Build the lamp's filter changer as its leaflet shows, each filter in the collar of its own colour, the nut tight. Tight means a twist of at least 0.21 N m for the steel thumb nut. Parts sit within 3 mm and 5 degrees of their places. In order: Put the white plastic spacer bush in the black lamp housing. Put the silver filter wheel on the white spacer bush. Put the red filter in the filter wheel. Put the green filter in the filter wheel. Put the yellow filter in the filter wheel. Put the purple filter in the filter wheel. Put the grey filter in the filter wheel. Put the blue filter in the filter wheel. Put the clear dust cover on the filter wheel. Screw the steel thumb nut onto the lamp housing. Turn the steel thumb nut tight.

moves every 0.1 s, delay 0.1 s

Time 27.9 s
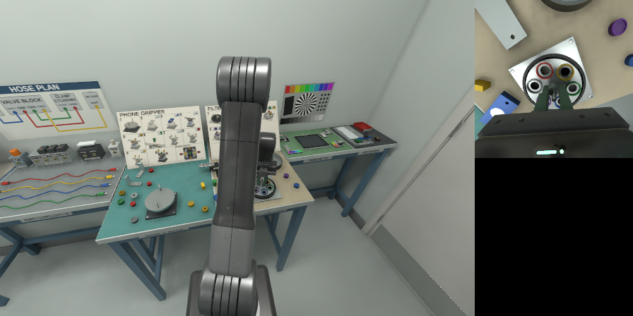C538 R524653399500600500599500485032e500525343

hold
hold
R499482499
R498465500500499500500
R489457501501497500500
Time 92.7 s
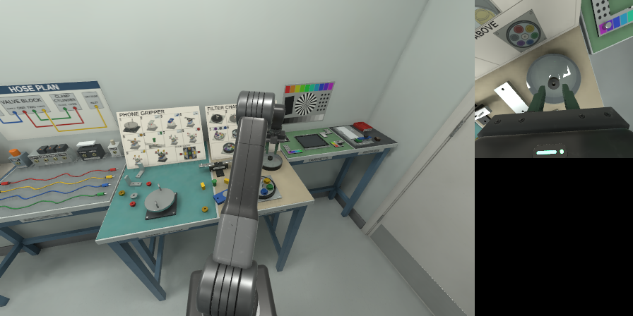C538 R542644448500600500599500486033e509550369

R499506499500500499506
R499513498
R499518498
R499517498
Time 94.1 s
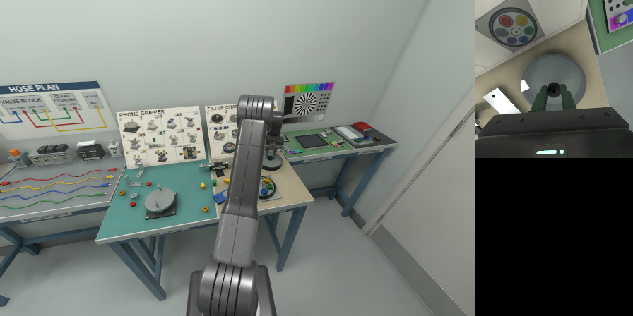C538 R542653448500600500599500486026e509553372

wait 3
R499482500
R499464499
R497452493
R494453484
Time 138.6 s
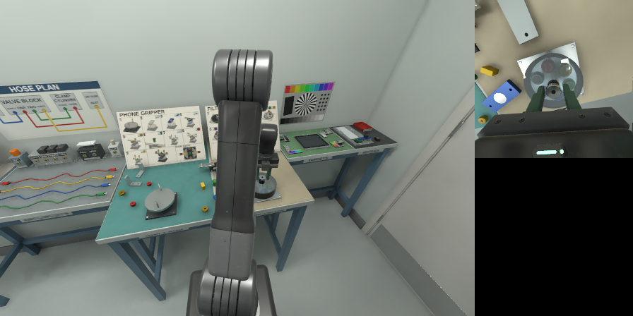C538 R524644399500600500598500520037e499522337

R500500499500468500500
R500499499
R500499499500498499500
hold
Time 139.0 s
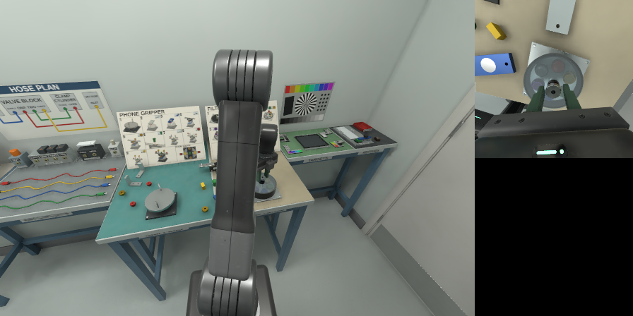C538 R525644399500600500583500556037e499522337

hold
R499499499500501500463
hold
hold
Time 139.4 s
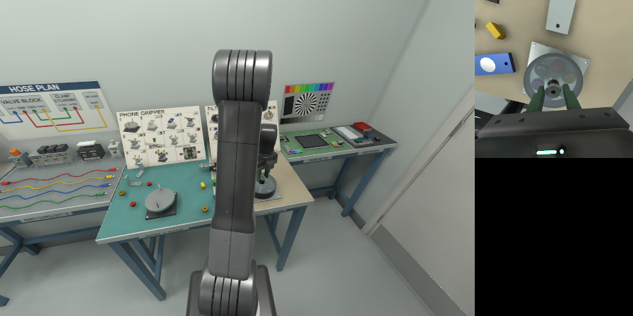C538 R524644399500600500583500556037e499522337

hold
hold
hold
R501499499500503500500
R501499499500521500500
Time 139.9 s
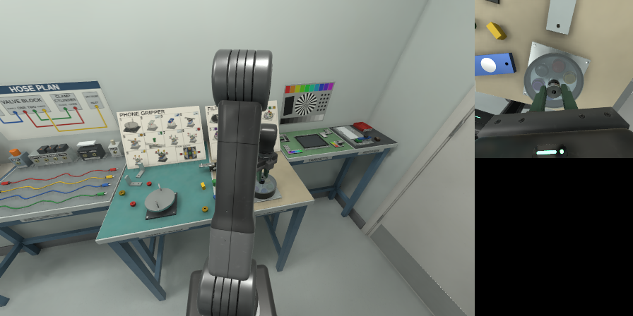C538 R524644399500600500583500555029e499522337

R500499499500541500500
R500499499500551500500
R500499499500553500500
R500499499500553500500
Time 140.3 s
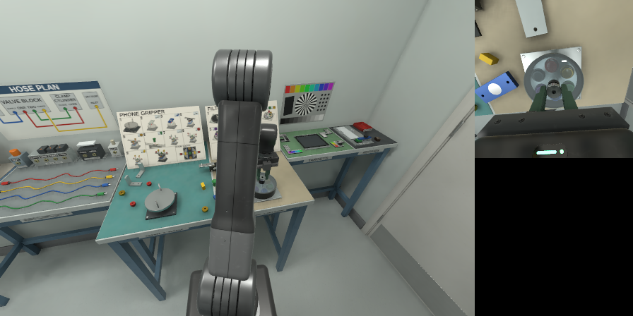C538 R524644399500600500600500498029e499522337

R500499499500553500500
R500499499500552500500
R500499499500552500500
R500499499500553500500
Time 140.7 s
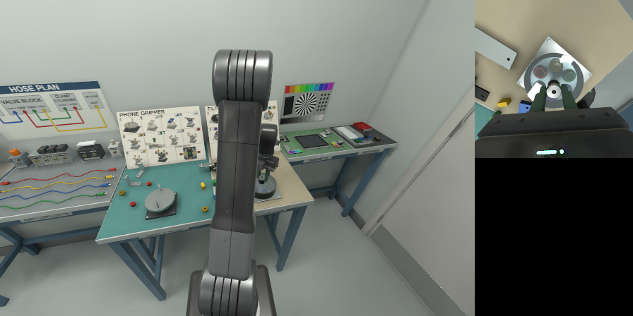C538 R524644399500600500569500428029e499522337

R500499500500553500500
R500499500500552500500
R500499500500552499500
R500499500500552500500
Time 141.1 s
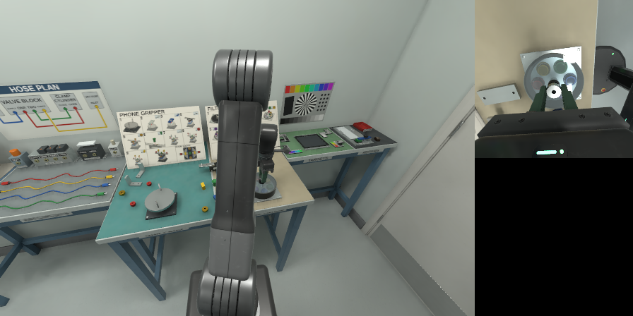C538 R525644399500600500498500400029e499522337

R500499500500553500500
R499499500500554500500
R499499501500550500500
R500500501500531500500
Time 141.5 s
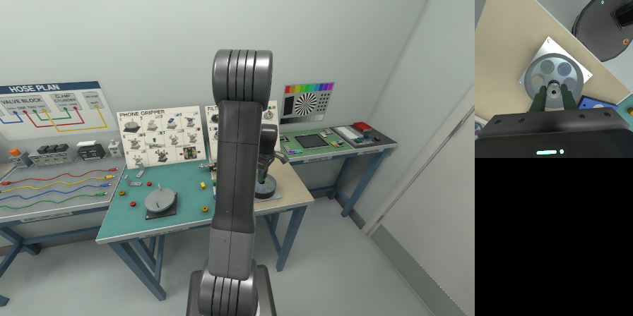C538 R524644399500600500429500430029e499522337

R500500500500512500500
hold
hold
R500500500501500499516
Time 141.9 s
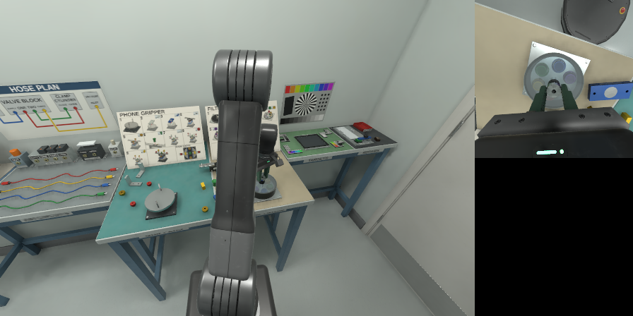C538 R524644399499600500417499444029e499522337

hold
R500499500500500500500
hold
hold
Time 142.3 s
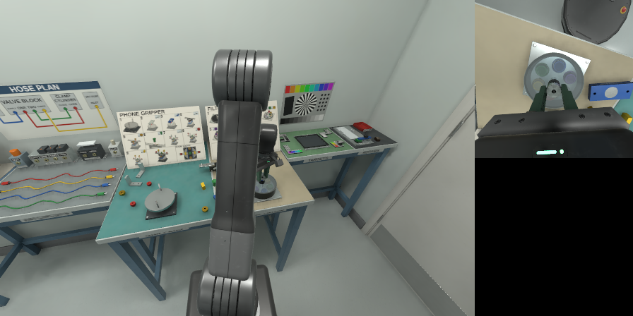C538 R524644399500600500417500445041e499522337

R500500499
hold
hold
hold
R500484498
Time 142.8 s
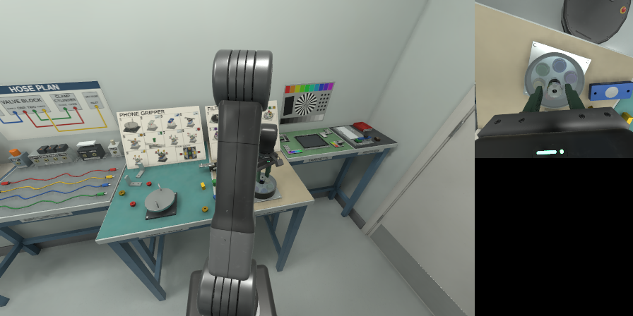C538 R524644399500600500417500445045e499522337

R500468498
R499459499
R499459500
R500467499
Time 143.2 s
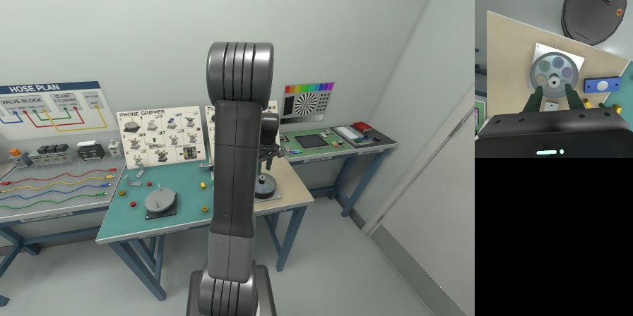C538 R524629399500600500417500445045e497517328

R500478499
R500489499
hold
hold
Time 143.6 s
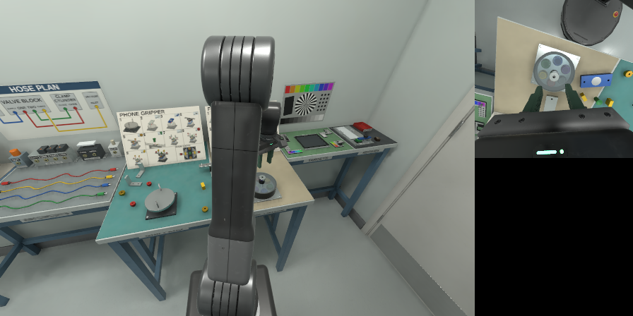C538 R525623399500600500417500444045e497516325

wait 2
R499507499500487500500
R499515500500474500500
R500522500500470500500
R500526499500469500500
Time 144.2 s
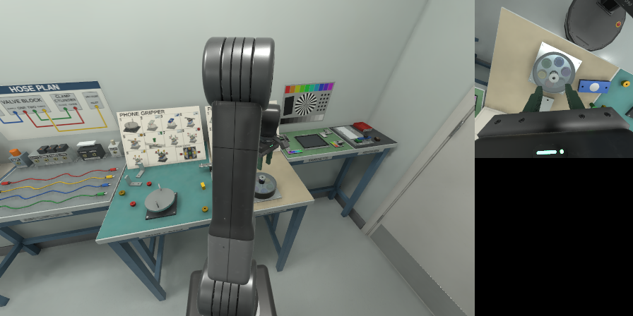C538 R524627399500600500433500426045e497518328

R500527499501469500500
R499525499501469500500
R499521499500469500500
R500518499500471500500
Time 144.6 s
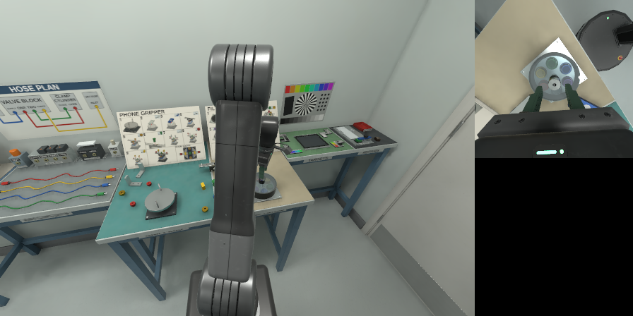C538 R524639399500600500474500404045e498520335

R500512499500476500500
R500508499500483500500
R499504499500491500500
R500501499500497500500
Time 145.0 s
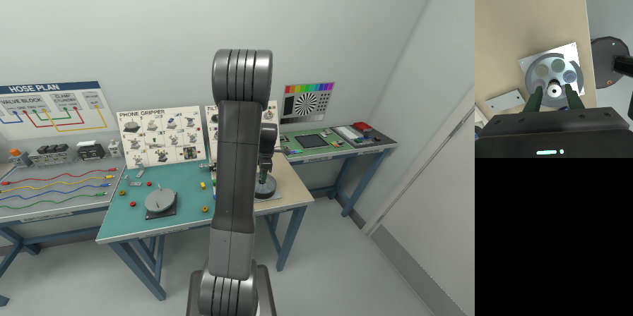C538 R525644399500600500505500400045e499522337

hold
hold
R499499499500500500460
R499499499500500500460
R499499499501500500460
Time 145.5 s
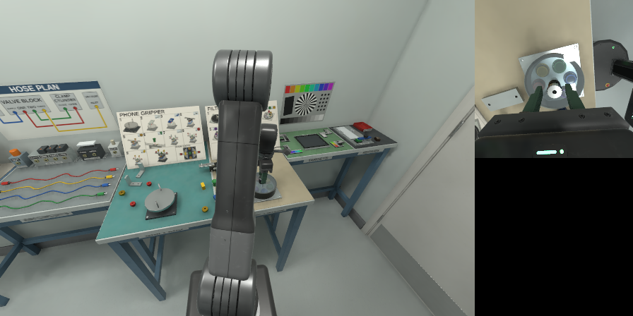C538 R524644399500600500506500400045e499522337

hold
R500499499500500500468
hold
R500499500500501500500
R500499500500506500500
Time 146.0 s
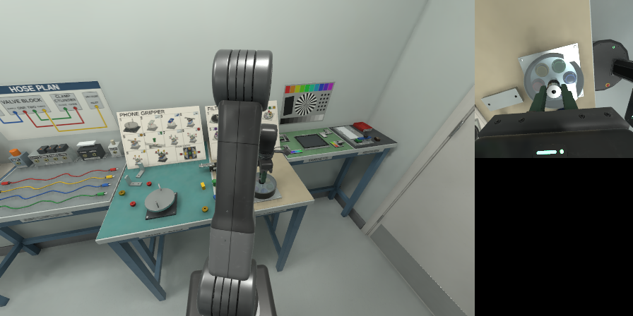C538 R524644399500600500506500400029e499522337

R500499500500511500500
R500499500500514500500
R499499500501515500500
R499499500501515500500
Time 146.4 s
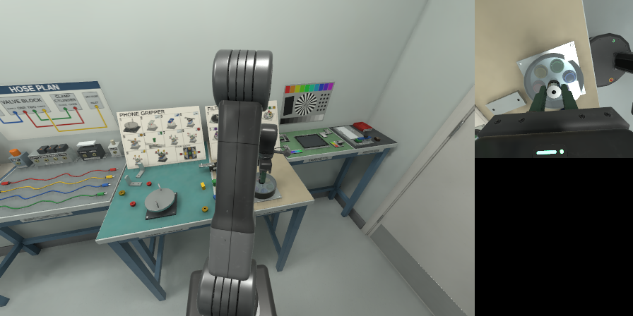C538 R525644399500600499491499400029e499522337

R499499500500514500500
R500499500500509500500
hold
hold
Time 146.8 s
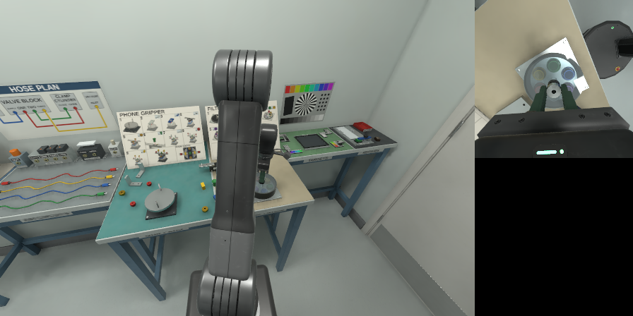C538 R524644399500600500477500403029e499522337

R500499500500502500516
hold
hold
hold
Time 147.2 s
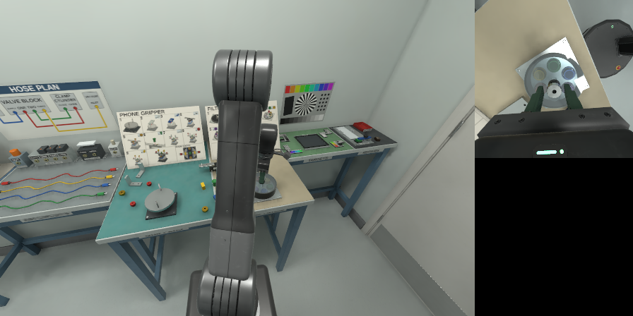C538 R524644399500600500476500403045e499522337

hold
hold
R500484499
R500468499
R499459499
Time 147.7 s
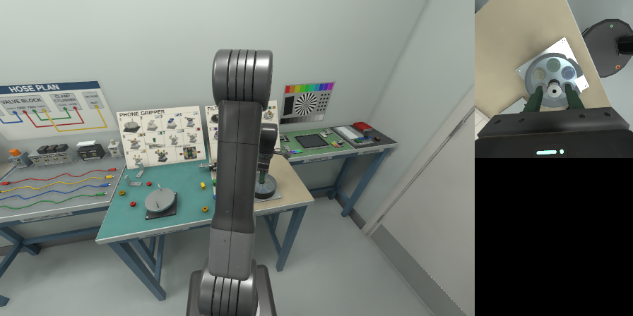C538 R525640399500600500475499403045e498520333

R499460499
R500468499
R500478499
R500488499
